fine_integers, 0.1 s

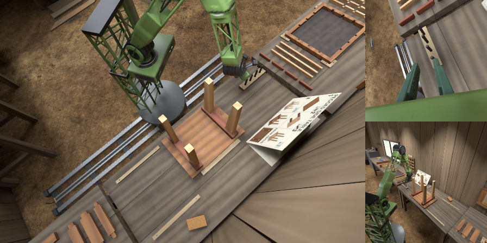R 715 32 174, 25 52 -82, 77 -62 -16, 31. Base. Camera 714 -694 1157, -24 31 -92, 93 34 -13
71520,3164,17417,-24420,-10870,-6495,3102,0,0,0

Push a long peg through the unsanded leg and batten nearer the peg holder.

71852,3221,14429,-24351,-12773,-6559,3102,6,1,-1
